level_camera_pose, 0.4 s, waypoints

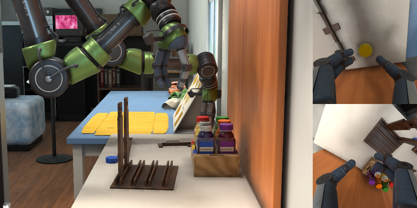R 41 141 1267, 0 100 0, -63 0 78, 41, tips 0 -30 145, 12 28 147, -12 29 146. L 198 363 1840, -2 100 -7, 34 7 94, 49, tips 0 34 145, 12 -33 146, -12 -33 146. Base. Camera 425, 0 15 99, 100 0 0
R510535567500600500437500578041t500500500i500500500m500500500 L550591710498600493534507594049t500500500i500500500m500500500 B500500500

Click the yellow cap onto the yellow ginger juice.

R510535566500600501437500578040i500499500 L550600710498600493533507594052t500501500i500498500m500498500
